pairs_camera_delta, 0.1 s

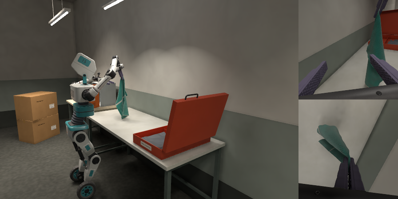R -322 -251 2301, 27 86 43, 56 -50 66, 3. L -509 -216 2534, 93 29 -22, -28 18 -94, 115. Base. Camera 1512, 1 -98 -19

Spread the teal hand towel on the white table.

R: position x=-2 y=+1 z=-4 rotation rx=+0.0 ry=-7.0 rz=-0.8 grip=-3 | L: position x=+0 y=+10 z=-4 rotation rx=-0.4 ry=+1.6 rz=-0.3 grip=-8 | base forward=+0 left=+0 turn_left=+0.0
